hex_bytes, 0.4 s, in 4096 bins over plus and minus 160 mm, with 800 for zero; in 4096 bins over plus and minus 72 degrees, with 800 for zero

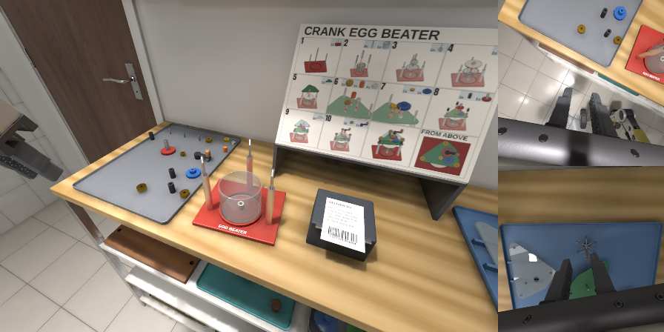R 713 256 226, 3 98 17, 98 0 -18, 28. L -306 191 242, 5 94 33, 99 0 -15, 27. Base. Camera 419, 0 60 80, 100 0 0

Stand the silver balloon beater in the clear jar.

8028328507FE7F2800BDF800800800800800800C0B800800800
